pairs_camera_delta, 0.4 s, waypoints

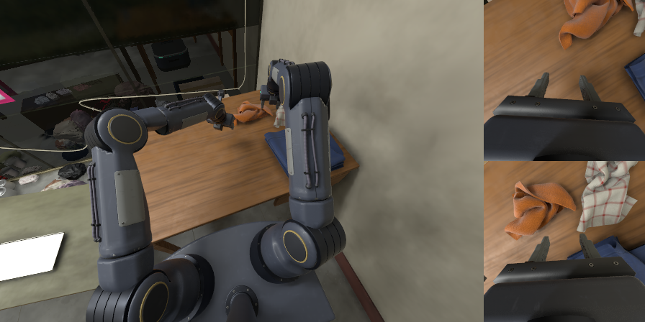R 134 -265 856, -1 27 96, 100 5 -1, 60. L -78 -166 831, 11 9 99, 96 24 -13, 60. Base. Head -17 57. Camera 1505, 0 -54 -84

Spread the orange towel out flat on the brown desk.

R: position x=+8 y=-26 z=+22 rotation rx=+1.0 ry=-0.6 rz=-3.5 | L: position x=+8 y=-28 z=+29 rotation rx=+3.7 ry=+0.8 rz=-2.5 | base forward=+0 left=+0 turn_left=+0.0
